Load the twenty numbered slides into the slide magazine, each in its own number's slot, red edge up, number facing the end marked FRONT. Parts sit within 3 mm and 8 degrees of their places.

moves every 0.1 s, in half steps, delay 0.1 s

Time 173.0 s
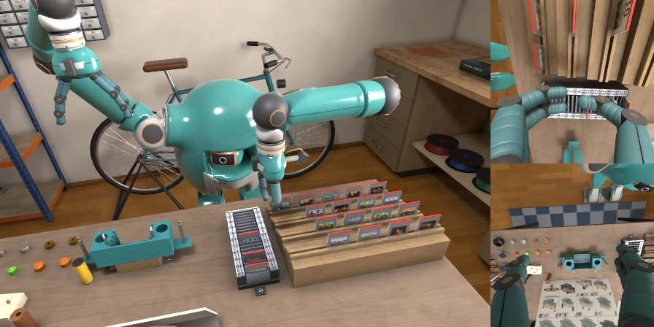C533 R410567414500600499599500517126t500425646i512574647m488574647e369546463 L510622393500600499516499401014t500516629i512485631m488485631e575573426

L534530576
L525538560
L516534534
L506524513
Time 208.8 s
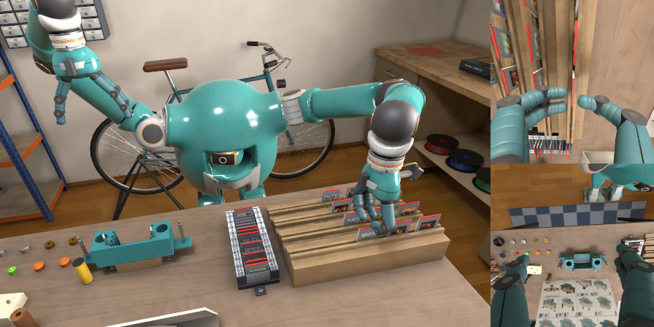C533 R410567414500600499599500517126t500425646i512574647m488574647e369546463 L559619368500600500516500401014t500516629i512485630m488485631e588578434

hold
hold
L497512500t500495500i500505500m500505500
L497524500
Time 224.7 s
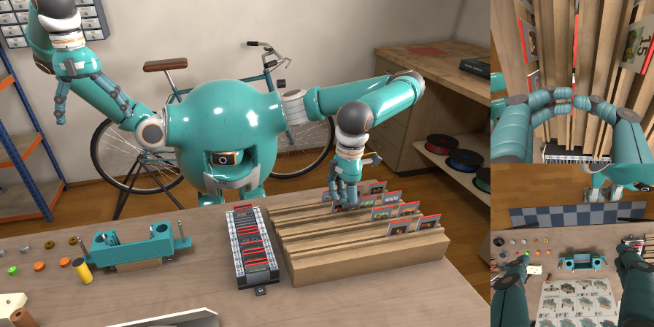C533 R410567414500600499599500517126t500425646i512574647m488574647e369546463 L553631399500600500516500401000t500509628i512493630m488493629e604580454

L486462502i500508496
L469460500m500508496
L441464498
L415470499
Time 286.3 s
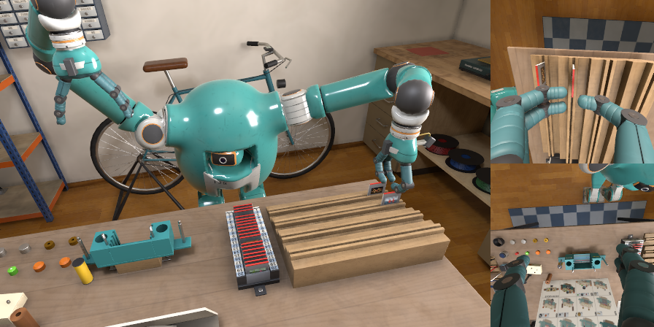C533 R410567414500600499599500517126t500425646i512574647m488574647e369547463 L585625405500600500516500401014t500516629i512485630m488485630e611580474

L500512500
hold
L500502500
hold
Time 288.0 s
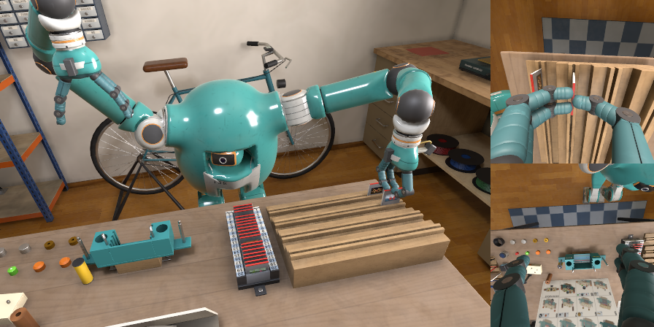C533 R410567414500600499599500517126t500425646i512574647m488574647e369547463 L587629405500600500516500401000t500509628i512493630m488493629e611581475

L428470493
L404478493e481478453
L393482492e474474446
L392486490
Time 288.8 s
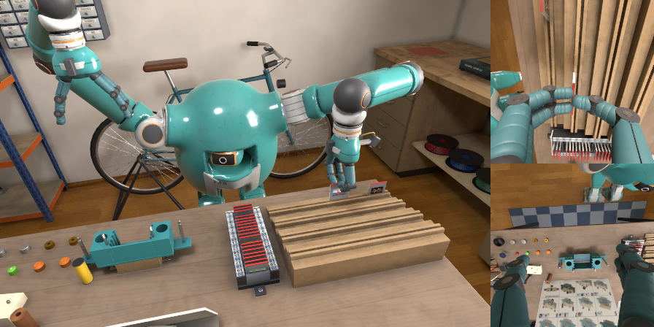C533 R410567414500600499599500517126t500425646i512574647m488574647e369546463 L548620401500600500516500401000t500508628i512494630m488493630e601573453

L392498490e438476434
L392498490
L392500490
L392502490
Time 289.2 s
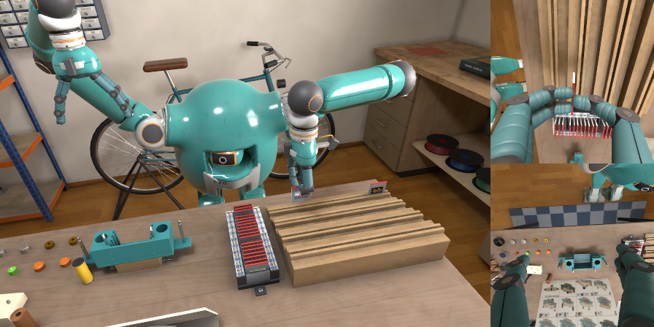C533 R410567414500600499599500517126t500425646i512574647m488574647e369546463 L524619399500600500516500401000t500508628i512494630m488493630e587568438

L392502490
L394506490e414486455
L414512492
L437518494500500500500
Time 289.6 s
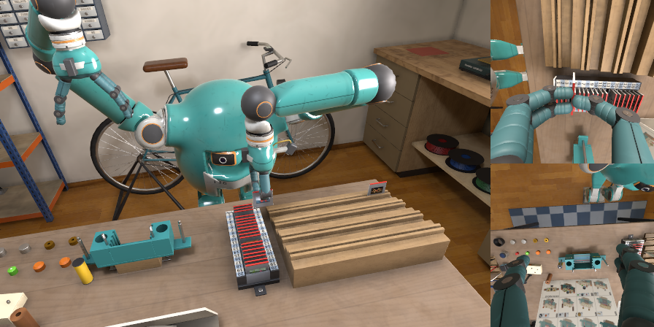C533 R410567414500600499599500517126t500425646i512574647m488574647e369546463 L500620397500600500516500401000t500508628i512494630m488493630e569565426

L466526497
L490530498
L502522499
L503512500
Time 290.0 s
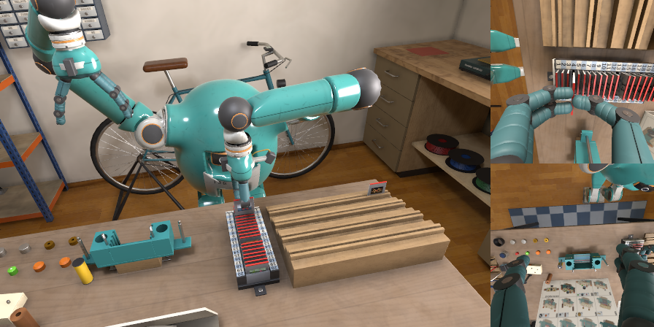C533 R410567414500600499599500517126t500425646i512574647m488574647e369546463 L491625396501600500516500401000t500508628i512494630m488493630e561567422

hold
L500502500
hold
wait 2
L498504501
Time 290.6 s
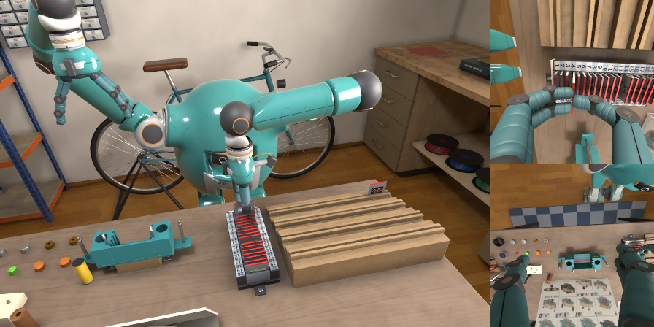C533 R410567414500600499599500517126t500425646i512574647m488574647e369546463 L492627396500600500516500401000t500508628i512494630m488493630e562567422

L497508503
L497508503
L500508500
L500510500
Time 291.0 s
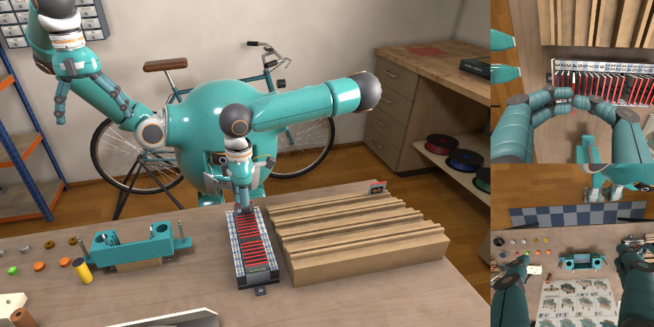C533 R410567414500600499599500517126t500425646i512574647m488574647e369546463 L491628396500600500516500401000t500508628i512494630m488493630e561568422

L500510500
L500514500
L502518499
L502516499
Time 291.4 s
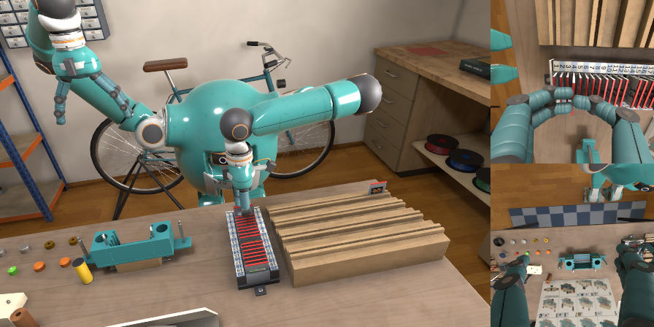C533 R410567414500600499599500517126t500425646i512574647m488574647e369546463 L491631396500600500516500401000t500508628i512493630m488493630e562569421

L500512500
L500508500
hold
hold
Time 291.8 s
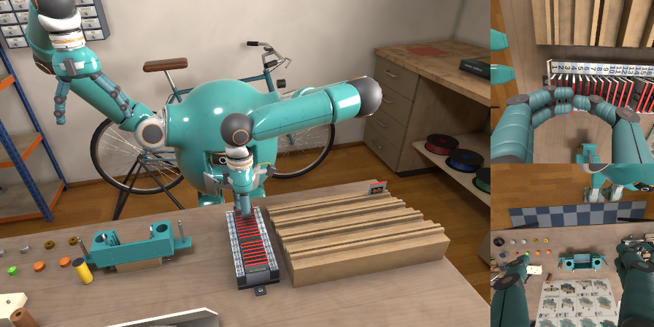C533 R410567414500600499599500517126t500425646i512574647m488574647e369546463 L491633396500600500516500401000t500508628i512493630m488493630e562570420

hold
Lt500495497i500505498m500504497
L500502500t500499500i500501500m500501500
Lt500502500i500499500m500499500
Lt500503500i500497500m500497500
L500498500t500504499i500496499m500496499
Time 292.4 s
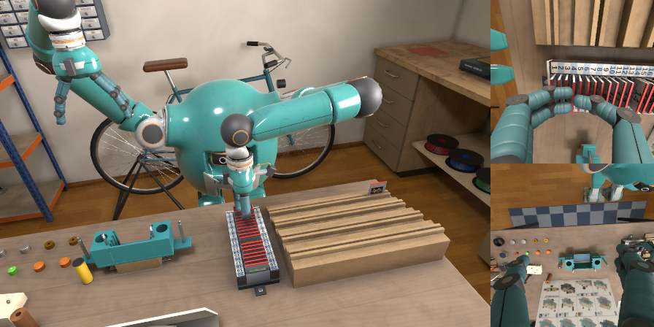C533 R410567414500600499599500517126t500425646i512574647m488574647e369546463 L491634396500600500516500401001t500510629i512492631m488492630e562570420

L500492500t500506500i500493500m500494500
L504476502t500504500
L514462504t500502501m500496501
L543454510
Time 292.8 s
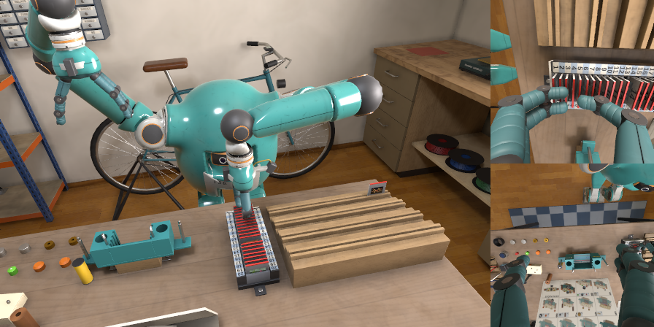C533 R410567414500600499599500517126t500425646i512574647m488574647e369546463 L492630396500600500516500401012t500516629i512486630m488487630e562569421

L575452520
L596460526e582486556
L606472528e586494563
L606482528e586504566
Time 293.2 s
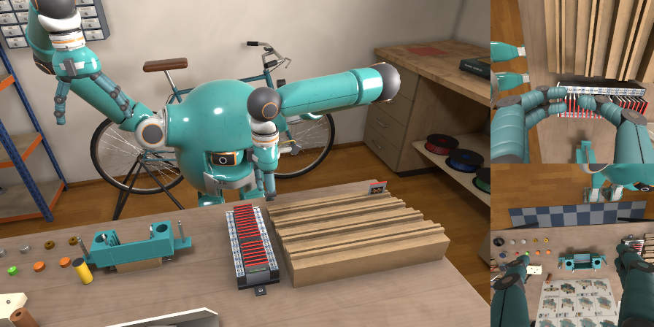C533 R410567414500600499599500517126t500425646i512574647m488574647e369547463 L509621401500600499516499401013t500516630i512485631m488485630e575566430

L606486528
L608492528
L608496528
L608500528
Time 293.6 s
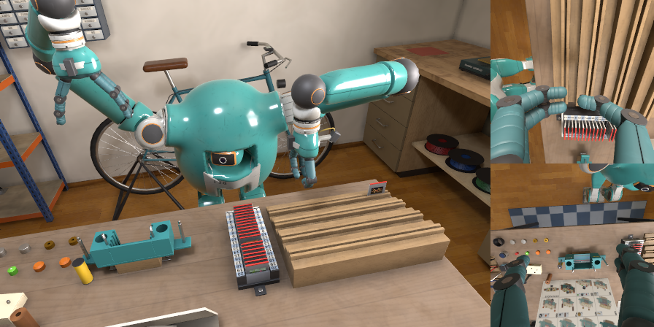C533 R410567414500600499599500517126t500425646i512574647m488574647e369546463 L532619407500600500516500401014t500516630i512485631m488485630e593569445

L607502527
L606506528
L606510528
L606518528500500500500
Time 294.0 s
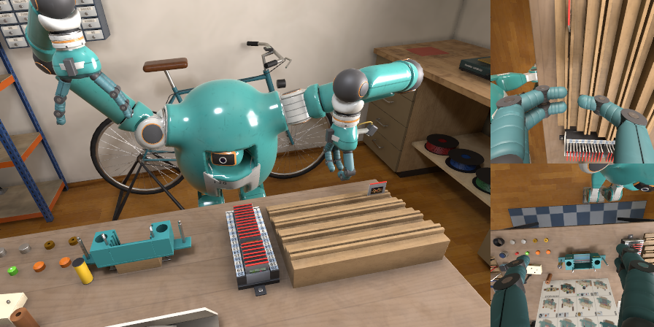C533 R410567414500600499599500517126t500425646i512574647m488574647e369546463 L556619414500600500516500401014t500516630i512485631m488485630e606575464

L604524526
L597534525
L586542521
L556540516
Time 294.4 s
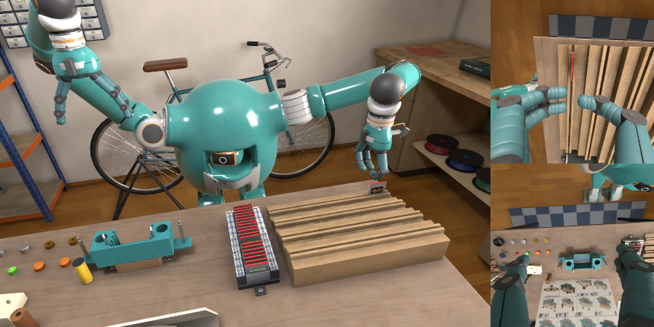C533 R410567414500600499599500517126t500425646i512574647m488574647e369546463 L578626420499600500516500401014t500516630i512485631m488485630e612581483

L525532508
L508522501
L502512499
L500506500
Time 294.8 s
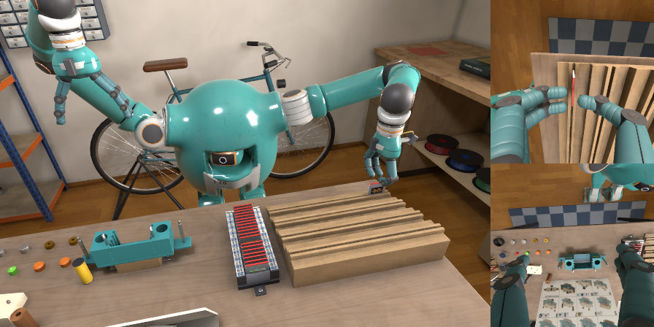C533 R410567414500600499599500517126t500425646i512574647m488574647e369546463 L584632421500600500516500401014t500516630i512485631m488485630e613583489

hold
hold
hold
L499512498t500494500i500505500m500505500
L500524500
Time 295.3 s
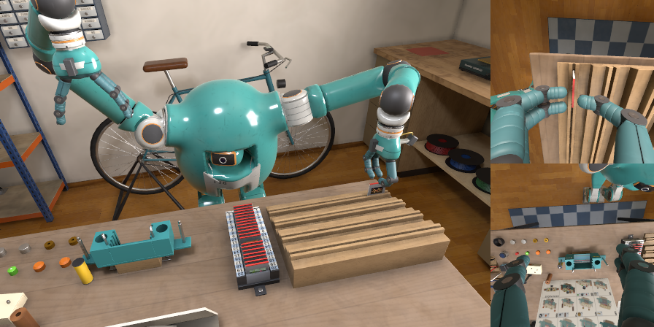C533 R410567414500600499599500517126t500425646i512574647m488574647e369546463 L584632421500600500516500401014t500516630i512485631m488485630e613583490

L500522500t500494500i500505500m500505500
L500510500t500496500i500505500m500505500
L500504500t500497500i500505500m500505500
Lt500501500i500502500m500502500
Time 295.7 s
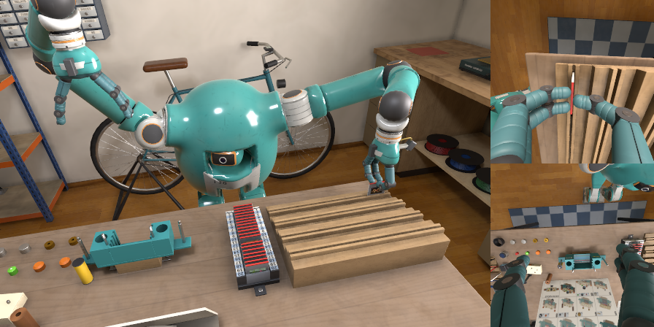C533 R410567414500600499599500517126t500425646i512574647m488574647e369546463 L584636421500600500516500401001t500509630i512491631m488491631e613583490

Lt500497497i500502498m500502498
L500498500t500492494i500505496m500505496
L500486500t500489492i500508495m500508495
L499470498
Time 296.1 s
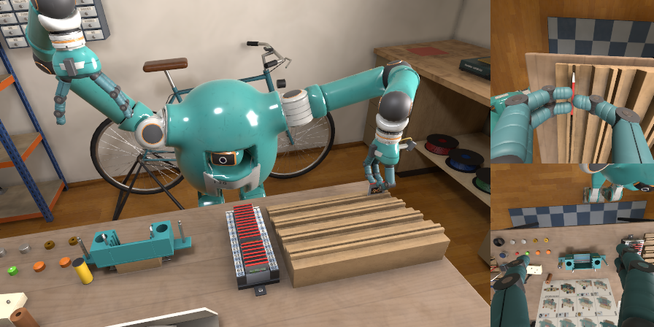C533 R410567414500600499599500517126t500425646i512574647m488574647e369546463 L584636421500600500516500401000t500509629i512492630m488493630e613583490

L490456495t500490494i500508496m500508496
L477446488
L451446474
L428450462m500509495e485474424
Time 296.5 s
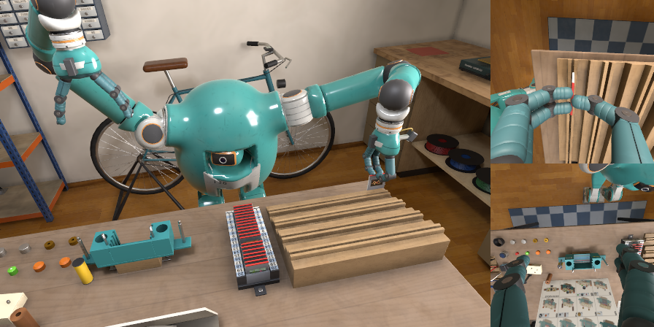C533 R410567414500600499599500517126t500425646i512574647m488574647e369546463 L582627420500600500516500401000t500508628i512493630m488493630e613582487

L413460454e475466413
L409468452
L406478452
L405484450
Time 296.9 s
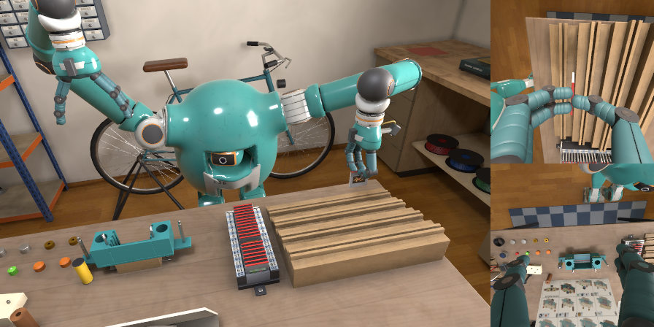C533 R410567414500600499599500517126t500425646i512574647m488574647e369546463 L564618410500600500516500401000t500508629i512493630m488493630e608576468

L405488450
L405490450e443476418
L405492450e436476423
L405496450e431482425
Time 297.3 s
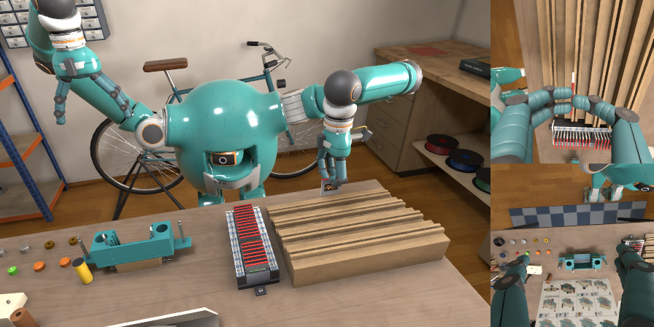C533 R410567414500600499599500517126t500425646i512574647m488574647e369546463 L543615399500600500516500401000t500508629i512493630m488493630e597571449

L406500449e426486429
L406502449e421490433
L403504449e415492438
L405508450
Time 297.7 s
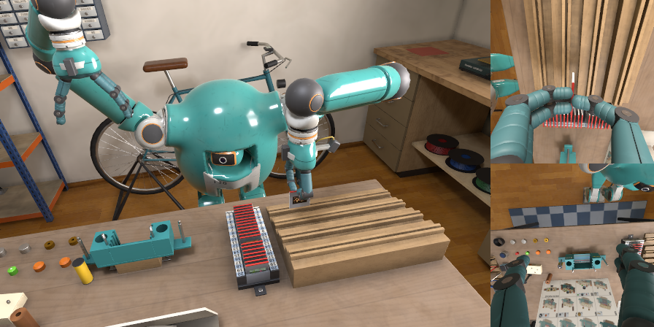C533 R410567414500600499599500517126t500425646i512574647m488574647e369546463 L522615388500600500516500401000t500508629i512493630m488493630e581567433

L406514452
L411522452
L432530464
L456536477
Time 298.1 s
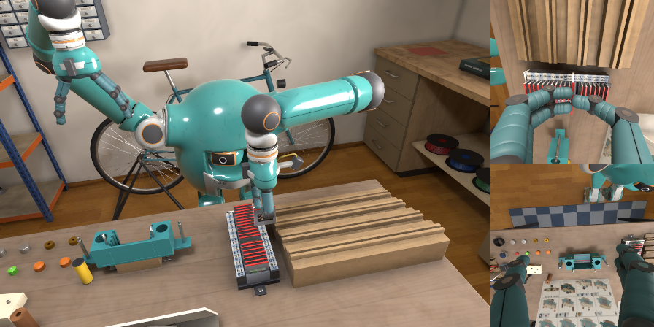C533 R410567414500600499599500517126t500425646i512574647m488574647e369546463 L501618377500600500516500401000t500508629i512493630m488493630e561568421

L480536489
L495532497
L501522502
L501512502
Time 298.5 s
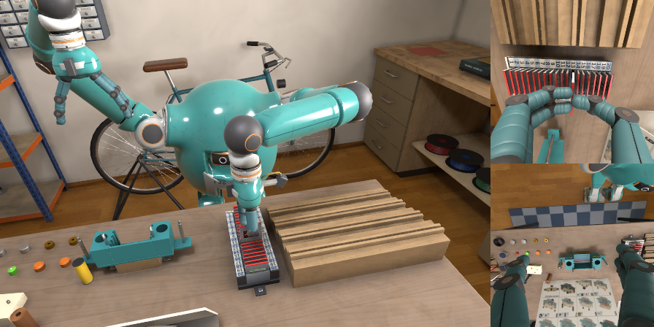C533 R410567414500600499599500517126t500425646i512574647m488574647e369546463 L495625374500600500516500401000t500508629i512493630m488493630e556572418

hold
hold
L500500500
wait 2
L500506500
L499512498
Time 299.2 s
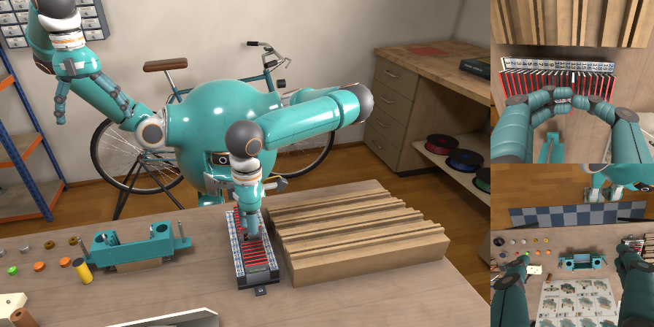C533 R410567414500600499599500517126t500425646i512574647m488574647e369546463 L496627374500600500516500401000t500508629i512493630m488493630e556573417

L499514498
L498512501
L500514500
L502518499
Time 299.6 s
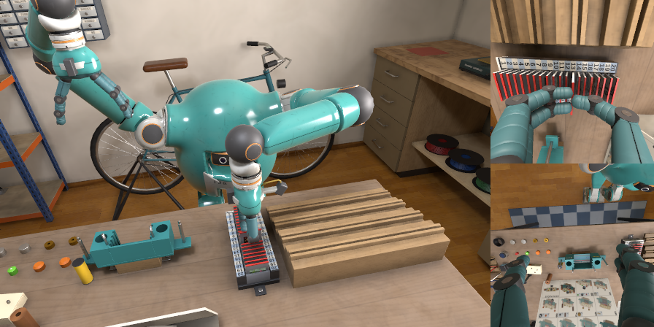C533 R410567414500600499599500517126t500425646i512574647m488574647e369546463 L495630374500600500516500401000t500508629i512493630m488493630e557574417

L502518499
L500514500i500509495
L500508500
hold
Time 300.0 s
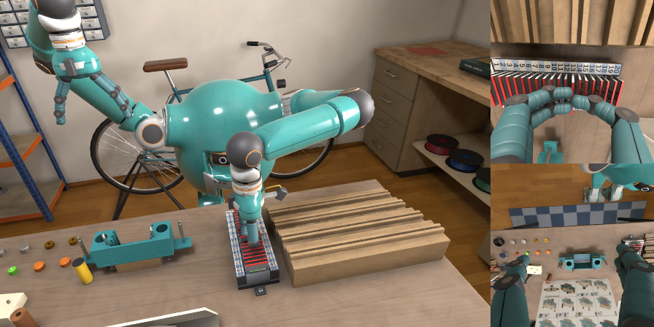C533 R410567414500600499599500517126t500425646i512574647m488574647e369546463 L495633374500600499516499401000t500508629i512493630m488493630e557576416

hold
Lt500493495i500507496m500507496
L502502499t500498499i500502499m500502499
Lt500501500i500499500m500499500
Lt500502500i500498500m500498500
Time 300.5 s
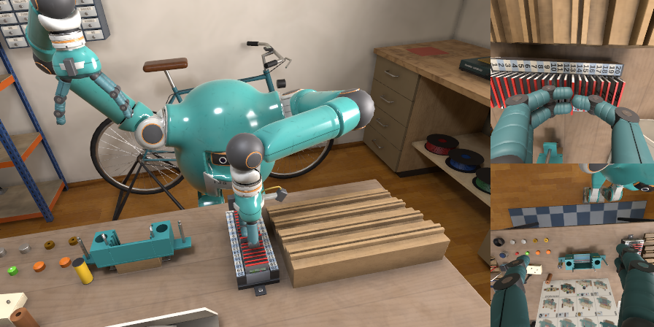C533 R410567414500600499599500517126t500425646i512574647m488574647e369546463 L495634374500600500516500401000t500508629i512492630m488493630e557576416

L500498500t500503500i500497500m500497500
L500494500t500504500i500496500m500496500
L500482500t500512501i500488500m500488500
L500468503t500519500i500481500m500481500
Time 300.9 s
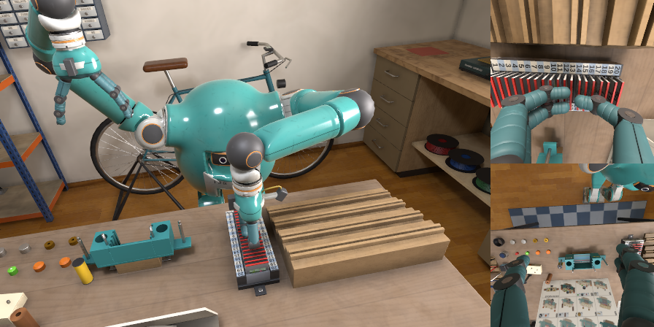C533 R410567414500600499599500517126t500425646i512574647m488574647e369546463 L496633374500600500516500401007t500513629i512488630m488488630e557576416

L502446506t500517501i500483500m500483500
L505428512
L509416526m500495500e504454523
L514414538
